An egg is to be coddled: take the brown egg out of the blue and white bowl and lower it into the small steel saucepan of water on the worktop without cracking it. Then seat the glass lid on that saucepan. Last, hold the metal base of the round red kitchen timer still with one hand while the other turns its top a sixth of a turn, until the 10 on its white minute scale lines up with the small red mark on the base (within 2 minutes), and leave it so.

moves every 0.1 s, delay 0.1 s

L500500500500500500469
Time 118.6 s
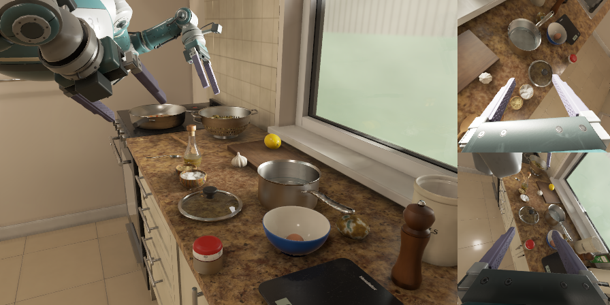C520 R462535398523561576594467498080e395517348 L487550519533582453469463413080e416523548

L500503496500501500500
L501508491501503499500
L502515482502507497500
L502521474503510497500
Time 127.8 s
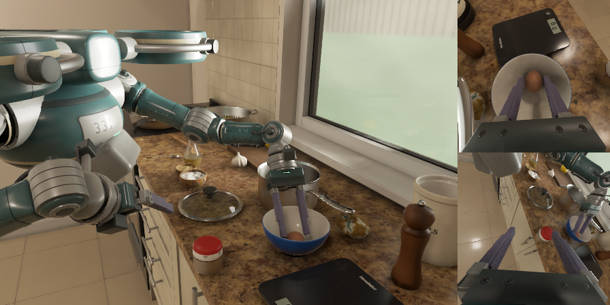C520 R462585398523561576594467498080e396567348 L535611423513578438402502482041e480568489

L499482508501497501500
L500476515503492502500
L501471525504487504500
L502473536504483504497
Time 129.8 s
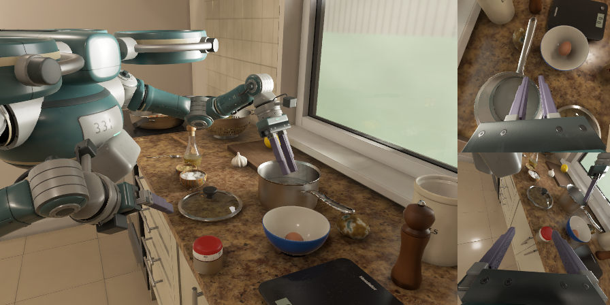C520 R462585398523561576594467498080e396567348 L538593463533586462426498432017e478566515

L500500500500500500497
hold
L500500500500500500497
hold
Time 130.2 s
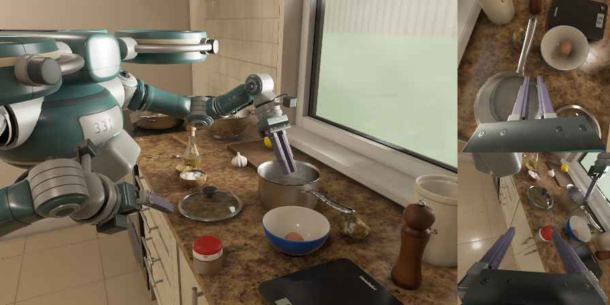C520 R462585398523561576594467498080e396567348 L538593463533586462426498432011e478566515

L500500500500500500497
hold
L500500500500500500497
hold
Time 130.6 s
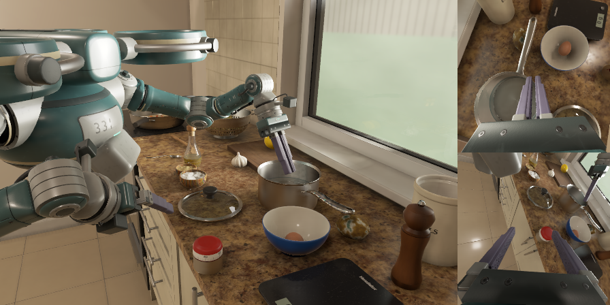C520 R462585398523561576594467498080e396567348 L538593463533586462426498432002e478566515

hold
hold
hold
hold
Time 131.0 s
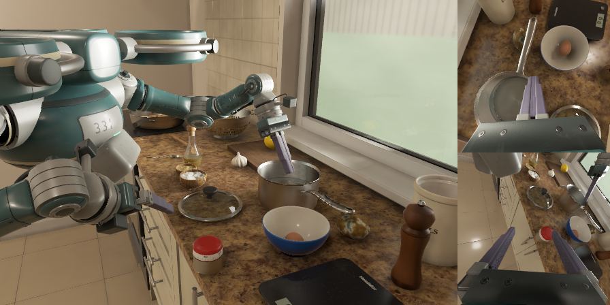C520 R462585398523561576594467498080e396567348 L538593463533586462426498432000e478566515

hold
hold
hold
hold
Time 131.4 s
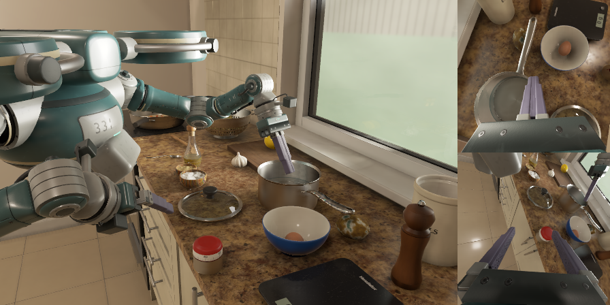C520 R462585398523561576594467498080e396567348 L538593463533586462426498432000e478566515

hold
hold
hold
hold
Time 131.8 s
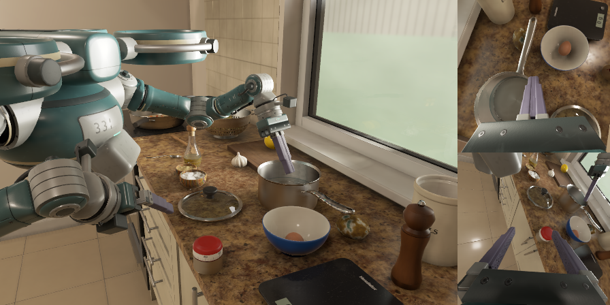C520 R462585398523561576594467498080e396567348 L538593463533586462426498432000e478566515

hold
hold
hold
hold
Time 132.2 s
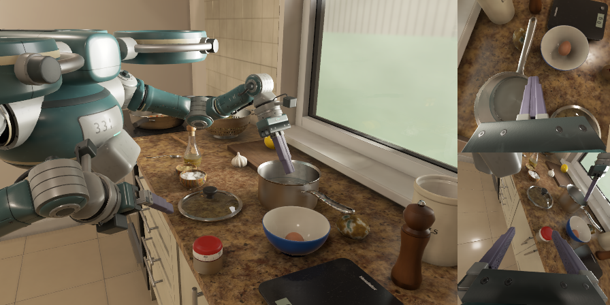C520 R462585398523561576594467498080e396567348 L538593463533586462426498432000e478566515

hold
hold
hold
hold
